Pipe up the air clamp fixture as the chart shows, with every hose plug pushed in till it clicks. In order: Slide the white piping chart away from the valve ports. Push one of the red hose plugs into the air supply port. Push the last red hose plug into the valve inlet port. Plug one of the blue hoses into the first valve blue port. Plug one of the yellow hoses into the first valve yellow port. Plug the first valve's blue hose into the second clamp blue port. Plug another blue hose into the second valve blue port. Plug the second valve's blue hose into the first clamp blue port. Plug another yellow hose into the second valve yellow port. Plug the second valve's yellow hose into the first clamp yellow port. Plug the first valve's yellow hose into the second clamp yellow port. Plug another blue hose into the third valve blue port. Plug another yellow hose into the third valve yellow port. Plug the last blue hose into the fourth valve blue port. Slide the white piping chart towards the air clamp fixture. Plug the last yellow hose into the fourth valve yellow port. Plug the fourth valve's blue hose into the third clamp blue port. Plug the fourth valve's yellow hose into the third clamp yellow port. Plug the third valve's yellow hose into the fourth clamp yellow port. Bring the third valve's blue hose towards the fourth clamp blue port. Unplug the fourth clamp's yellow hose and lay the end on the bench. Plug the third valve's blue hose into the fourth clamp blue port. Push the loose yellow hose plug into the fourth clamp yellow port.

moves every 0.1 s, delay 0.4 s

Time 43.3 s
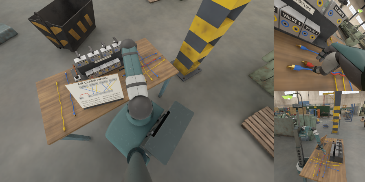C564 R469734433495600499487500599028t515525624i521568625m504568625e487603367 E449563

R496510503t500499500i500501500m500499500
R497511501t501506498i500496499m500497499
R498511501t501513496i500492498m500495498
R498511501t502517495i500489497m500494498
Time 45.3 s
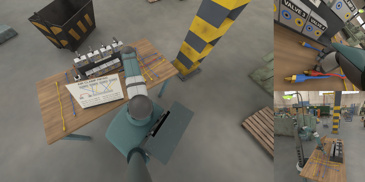C564 R467744435495600499486500599020t515530624i522564625m504565625e486614368 E449563

R505487501500501500500
R503493500
hold
hold
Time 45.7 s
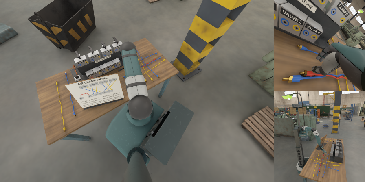C564 R468736435495600499486500599028t515525624i521568626m504569625e486606368 E449563

hold
hold
hold
hold
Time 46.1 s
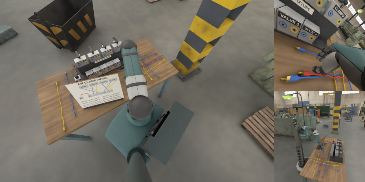C564 R469734435495600499487500599028t515525624i521568626m504569625e487604368 E449563

R505500491
R508500483500501500500
R509499480
R508500483
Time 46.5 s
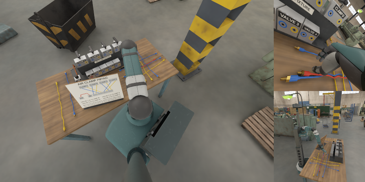C564 R469734435495600499487500599028t515525624i521568626m504569625e487604368 E449563

R505500490
hold
hold
hold
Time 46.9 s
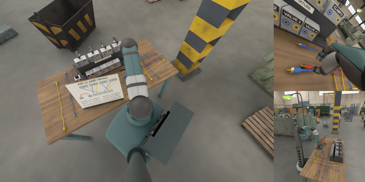C564 R472734428495600500488500599028t515525624i521568626m504569625e488600367 E449563

R497505500t500503499i500497499
R495509500t501510498i500493498m500498499
R494511501500499500500t500503499i500497499m500499500
R495511501t501509498i500494499m500497499
R497512501t501515496i500491498m500495499
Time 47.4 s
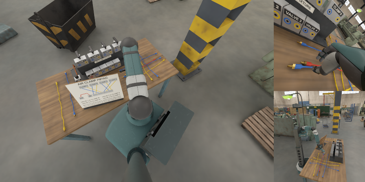C564 R472735427495600499488500599028t515526624i521568625m504569625e488601367 E449563

R498512501t502518494i500489496m500494498
R498511503t499495502i500503501m500501501
R496509505500499500500t499486505i500509503m500501502
R496509506m500502502
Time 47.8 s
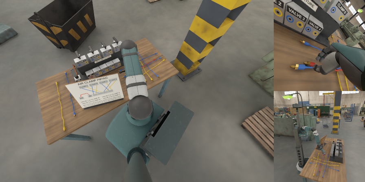C564 R470740428495600499487500599012t516536622i521560624m504566624e487606368 E449563

R497513503t499486504
R499514500t500485503
Rt500485504
Rt501484504
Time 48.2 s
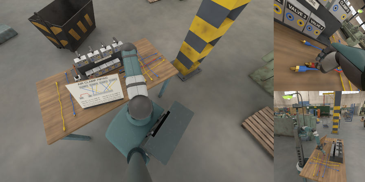C564 R469742431495600500486500599011t515539622i521564625m504565625e486609369 E449563

Rt501484504
R501514496t502480503i500504500m500503500
R501508496t502478503
R501501495t503477503i500503500m500503500
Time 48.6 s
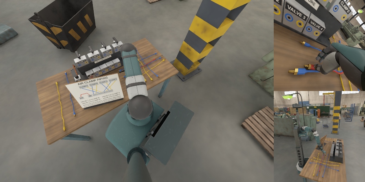C564 R468742432494600499486500599015t514534622i521565625m504565625e486610369 E449563

R502489498t502489501
R505477500501501500500t500504500
R506479499t499511499
R506486500500501500500t499511499
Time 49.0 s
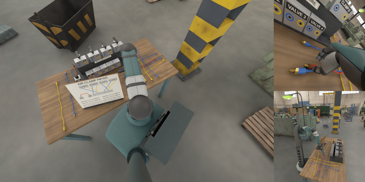C564 R468743430495600498486501599037t515516625i521568625m504568625e486609368 E449563

hold
R502498500
hold
hold
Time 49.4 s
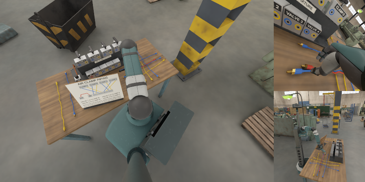C564 R470735430495600499487500599031t515522625i521568625m504568625e487602367 E449563

R493501496500499500500t500505500i500495500m500495500
R486501492500497500500
R480502488500496500500t500505500i500495500m500495500
R476502486500495500500t500505500i500495500m500495500
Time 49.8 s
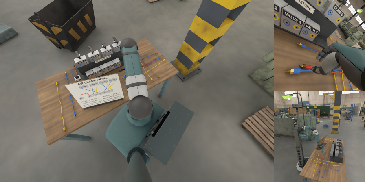C564 R471734430495600499488500599028t515525625i521568625m504568625e488601367 E449563

R475502485500495500500t500504500i500495500m500495500
R476502485500495500500t500505500i500495500m500495500
R481502488500496500500t500505500i500495500m500495500
R485501491500497500500t500505500i500495500m500495500
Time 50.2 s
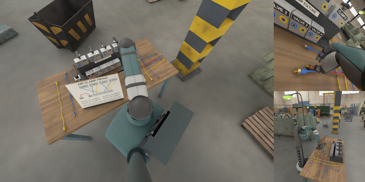C564 R464735425495600499482500598017t515531625i521563625m504563625e483601366 E449563

R492501495t500505500i500495500m500495500
R497500498500499500500t500505500i500494500m500494500
Rt500505500
R499500500t500504499i500497499m500498499
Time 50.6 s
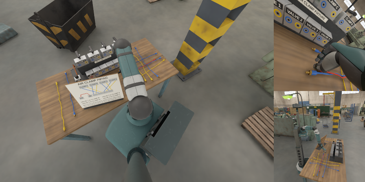C564 R456736420495600499476500597005t515536625i521556626m504556626e478601365 E449563

Rt500508498i500494498m500497499
hold
Rt500505499i500496499m500499500
R500505500t500503499
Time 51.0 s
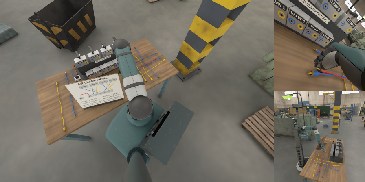C564 R455736420495600499476500597000t515541625i521552626m504551625e478601365 E449563

R500515500i499497499
R503521496
R508521490500501500500
R516515483500502500500
R522507478500503500500
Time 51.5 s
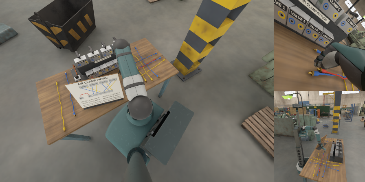C564 R455738420495600499476500597000t515542625i522551626m504550625e477603365 E449563

R522496480500504500500
R517483487
R513478502500503500500t501505498i500496498
R512482518500503500500t501506498m500499499
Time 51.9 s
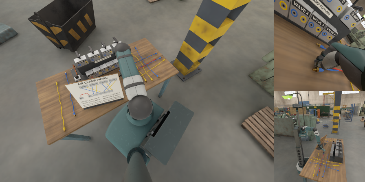C564 R459745415495600499477500597000t515542625i521552626m504550625e480607366 E449563

R513488529499504500500i499495498
R514492532499504500500t501507498m500498499
R513494529500504500500i499494498
R511496522
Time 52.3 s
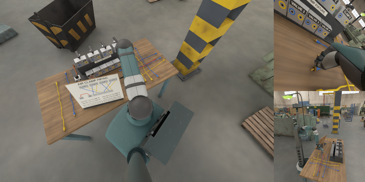C564 R466738412495600499482500598000t515542624i521551626m504550625e483600366 E449563

R507497514500502500500t501504499i500496499m501500500
R504499507500501500500
Rt500503499i500497499
Rm500499500
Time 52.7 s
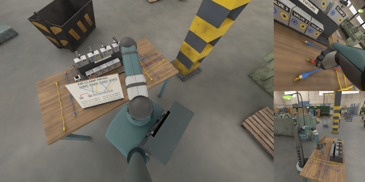C564 R471735425495600499488501599000t515542624i521552626m504549625e487600367 E449563

hold
hold
hold
hold
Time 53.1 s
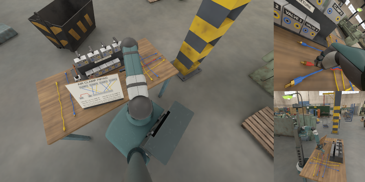C564 R473735427495600499489501599000t515542625i522551626m505550625e488600367 E449563

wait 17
Rt500503499
hold
hold
hold
hold
hold
hold
hold
hold
hold
hold
hold
hold
hold
Rt500502499i500499500m500501500
Rt500495499i500506500m499507500
Rt500487500i501513501m500511501
Rt500484500i500516500m500515500
Ri499512499m500513500
Ri499506499
hold
hold
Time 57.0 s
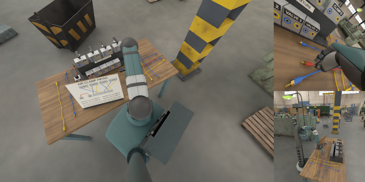C564 R473735427495600499489500599014t515532624i522562626m504560626e488600367 E449563

hold
hold
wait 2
R499500499
hold
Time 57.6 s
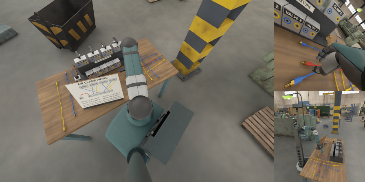C564 R473735427495600499489500599028t515525624i521568625m504568625e488600367 E449563

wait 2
R498506500500499500500
R496513499
R495520498500499500500
R495522499
R497519499
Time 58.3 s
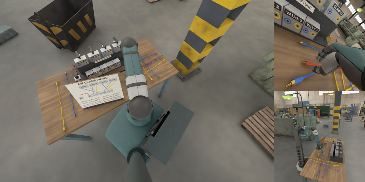C564 R472735427495600499489500599028t515525624i521568625m504568625e488601367 E449563

R499514500
R500507500
hold
hold
